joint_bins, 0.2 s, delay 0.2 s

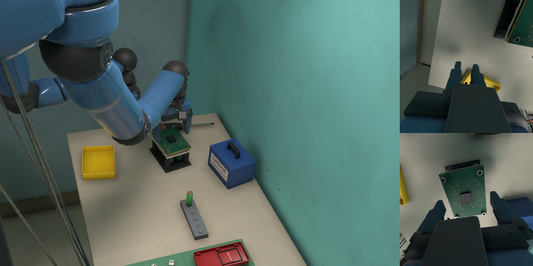R joints -34 27 63 0 -90 -48, 507 72 106, 0 0 -100, 99 -15 0, 94. L joints -1 -3 102 0 -100 -7, 420 211 102, 0 0 -100, -14 -99 0, 23. Torso joints 808. Base. Camera -215 -873 1076, 52 58 -63, 79 -61 9

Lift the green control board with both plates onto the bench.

128 129 123 128 132 128 255 128 128 128 128 128 128 62 128 128 128 128
